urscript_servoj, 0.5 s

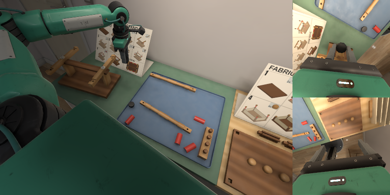R joints 116 65 -94 119 -71 102 -125, 462 -319 388, 0 0 -100, 0 -100 0, 110. L joints 103 78 -104 107 -88 88 143, 512 476 229, 0 0 -100, -91 -42 0, 34. Torso joints 672. Base. Head 37 53. Camera 114 45 655, 48 36 -80, 60 -80 0
servoj([2.0270, 1.1400, -1.6342, 2.0735, -1.2311, 1.7828, -2.1775]) # right
rq_move(0) # right
servoj([1.8041, 1.3541, -1.8221, 1.8620, -1.5302, 1.5278, 2.5032]) # left
rq_move(176) # left
set_torso([0.672])
set_base([0.000, 0.000, 0.0000])
set_head([0.6389, 0.9215])

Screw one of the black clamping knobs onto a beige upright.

servoj([2.0257, 1.1383, -1.6351, 2.0707, -1.2324, 1.7825, -2.1790]) # right
servoj([1.7861, 1.5516, -1.7855, 1.8203, -1.5722, 1.5774, 2.6228]) # left
rq_move(255) # left
set_base([0.000, 0.000, -0.0002])
set_head([0.6363, 0.9209])
